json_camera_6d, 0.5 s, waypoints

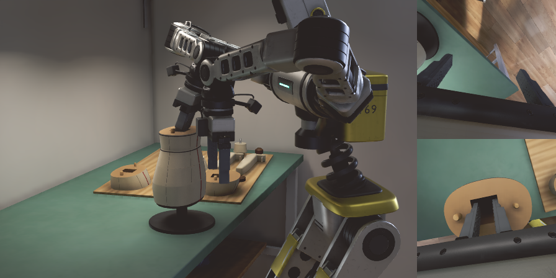R -70 -14 1498, -34 88 33, 38 -19 91, 22. L 20 66 1279, 0 98 20, 18 20 -96, 110. Base. Camera 524, 0 -98 -20
{"right": {"position": [-0.070, -0.014, 1.498], "rotation": [-0.860, -0.433, 0.271, 0.381, -0.188, 0.905], "gripper": 0.022}, "left": {"position": [0.020, 0.066, 1.279], "rotation": [0.983, -0.042, 0.180, 0.184, 0.200, -0.962], "gripper": 0.110}, "base": [0.000, 0.000, 0.000]}

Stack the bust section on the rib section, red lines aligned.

{"right": {"position": [-0.069, -0.012, 1.498], "rotation": [-0.860, -0.433, 0.271, 0.381, -0.188, 0.905], "gripper": 0.005}, "left": {"position": [0.020, 0.066, 1.279], "rotation": [0.983, -0.042, 0.180, 0.185, 0.200, -0.962], "gripper": 0.110}, "base": [0.000, 0.000, 0.000]}
